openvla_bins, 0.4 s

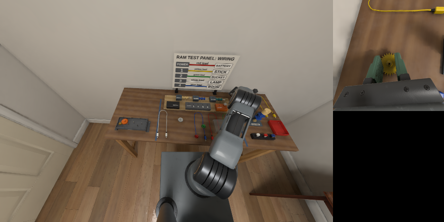R 612 -76 892, 71 24 66, 25 79 -56, 29. Base. Camera 724, 0 -58 -82

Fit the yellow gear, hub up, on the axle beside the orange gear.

131 130 133 128 128 128 78 128 128 128
